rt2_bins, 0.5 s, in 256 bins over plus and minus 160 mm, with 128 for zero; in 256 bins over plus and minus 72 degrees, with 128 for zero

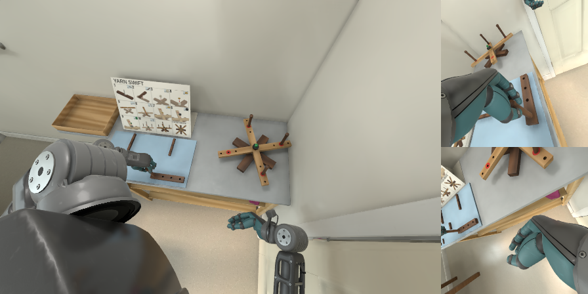R 252 79 172, -87 36 -33, 46 37 -80, 10, tips 15 34 125, 21 59 125, 4 59 125, -12 60 122. L 34 474 111, -1 -1 -100, -93 38 0, 8, tips 15 -34 124, 24 -55 126, 6 -58 125, -10 -40 66. Base. Head 61 62. Camera 192 56 878, 23 41 -88, 87 -49 0

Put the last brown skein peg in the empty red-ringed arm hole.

0 128 128 128 128 128 128 228 128 128 128 128 128 128 128 128 128 128 128 128 128 128 146 128 128 128 255 129 122 126 127 130 127 128 131 127 128 128 125 128 128 128 128 128
